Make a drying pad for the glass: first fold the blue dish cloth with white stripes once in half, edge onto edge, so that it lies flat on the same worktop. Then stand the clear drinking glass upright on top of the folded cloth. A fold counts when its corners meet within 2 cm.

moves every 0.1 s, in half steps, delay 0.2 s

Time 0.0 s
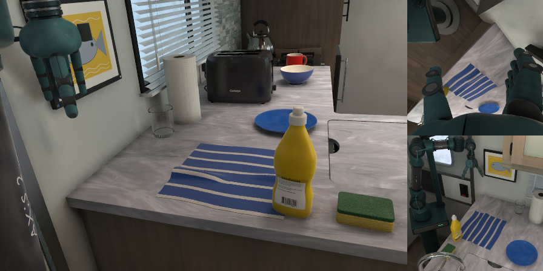C525 R435542392500600500456500590126t500424645i535574647m512574647r488574647l465574647

hold
R516500498500504500500t500503500i500496500m500496500r500496500l500496500
R538498496500510500500t500507500i500493500m500493500r500493500l500493500
R572496492500520500500t500510500i500490500m500490500r500490500l500490500
R597496489500528500500t500510499i500490499m500490499r500490499l500490499
R615498487500532500500t500509499i500490499m500490499r500490499l500490499
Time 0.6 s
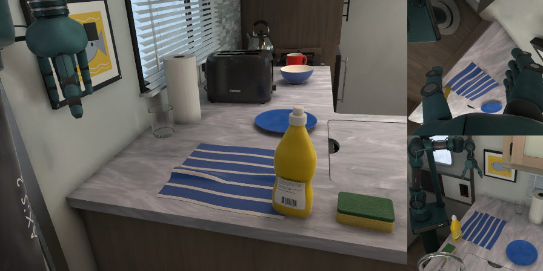C525 R444542391500600500464500593114t500432645i535565647m512565647r488565647l465565647

R621496488500534500500t500508500i500490500m500490500r500490500l500490500
R622496486500534500500t500507499i500490500m500490500r500490500l500490500
R624496487501534498500t500507499i500489500m500489500r500489500l500489500
R624496487499534497500t500507499i500495500m500495500r500495500l500495500
